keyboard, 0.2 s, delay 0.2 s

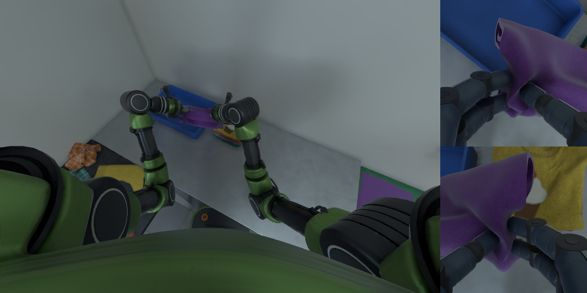R 20 553 427, 8 88 46, 97 4 -24, 7, tips 0 -21 145, 12 2 147, -12 3 146. L -182 554 462, 8 88 46, 98 -15 10, 5, tips 0 14 145, 12 -9 146, -12 -6 146. Base. Head 5 62. Camera 784, 0 89 46, 100 0 0

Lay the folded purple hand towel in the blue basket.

R> d2 s1 x6 L> d2 r1 s1 x5 B 1 0 0.1
